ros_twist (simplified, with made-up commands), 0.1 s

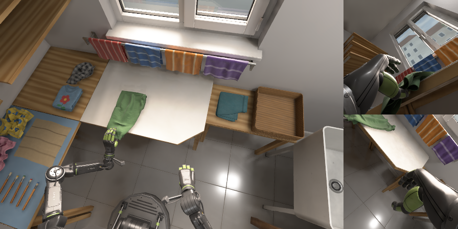R 449 -292 936, 1 1 -100, 94 34 1, 50, tips 15 14 124, 21 79 125, 4 79 125, -12 80 122, -27 82 109. L 620 200 827, 100 -1 -9, -9 1 -100, 66, tips 15 -11 124, 21 -104 125, 4 -81 125, -12 -84 122, -28 -80 109. Base. Camera 411 -306 1887, 36 16 -92, 25 -97 -7

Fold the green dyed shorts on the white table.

right_twist: {linear: {x: 0.000, y: 0.000, z: 0.000}, angular: {x: 0.00, y: 0.00, z: 0.00}}
right_gripper: {position: 0.050}
right_thumb: {thumb_x: 0.000, thumb_y: 0.000, thumb_z: 0.000}
right_index: {index_x: 0.000, index_y: 0.000, index_z: 0.000}
right_middle: {middle_x: 0.000, middle_y: 0.000, middle_z: 0.000}
right_ring: {ring_x: 0.000, ring_y: 0.000, ring_z: 0.000}
right_little: {little_x: 0.000, little_y: 0.000, little_z: 0.000}
left_twist: {linear: {x: 0.003, y: 0.006, z: -0.006}, angular: {x: 0.00, y: 0.00, z: 0.00}}
left_gripper: {position: 0.061}
left_thumb: {thumb_x: 0.000, thumb_y: 0.000, thumb_z: 0.000}
left_index: {index_x: 0.000, index_y: 0.000, index_z: 0.000}
left_middle: {middle_x: 0.000, middle_y: 0.015, middle_z: 0.000}
left_ring: {ring_x: 0.000, ring_y: 0.016, ring_z: 0.000}
left_little: {little_x: 0.000, little_y: 0.021, little_z: 0.000}
cmd_vel: {linear: {x: 0.000, y: 0.000}, angular: {z: 0.00}}
